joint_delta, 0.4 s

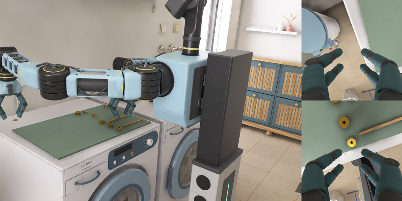R joints 81 15 -85 107 -98 96 24, 361 26 949, 0 -1 -100, -38 -93 1, 37, tips 19 -26 131, 19 27 131, -19 27 131, -19 -26 131. L joints 88 52 -80 59 -95 97 -105, 568 424 996, 0 0 -100, -38 -92 0, 36, tips 19 26 131, 19 -26 131, -19 -26 131, -19 26 131. Torso joints 697. Base. Camera -483 957 1420, 57 -77 -30, -79 -61 6

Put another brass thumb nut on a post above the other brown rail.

R483503480498477480497501t500500500i500500500m500500500r500500501 L500500500500500500500501t500500500i500499500m500500500r500500500 B500500500
